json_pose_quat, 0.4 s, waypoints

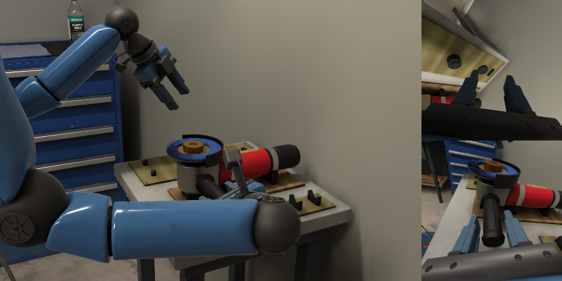R 492 -142 57, 12 95 -30, 94 0 35, 45. L 553 205 149, 58 -1 -82, 72 48 50, 46. Base. Camera 157 -781 449, 41 83 -36, 90 -44 2
{"right": {"position": [0.492, -0.142, 0.057], "rotation": [0.304, -0.492, -0.637, -0.510], "gripper": 0.045}, "left": {"position": [0.553, 0.205, 0.149], "rotation": [0.263, 0.488, 0.819, 0.149], "gripper": 0.046}, "base": [0.000, 0.000, 0.000]}

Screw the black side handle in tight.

{"right": {"position": [0.493, -0.149, 0.056], "rotation": [0.401, -0.406, -0.579, -0.582]}}
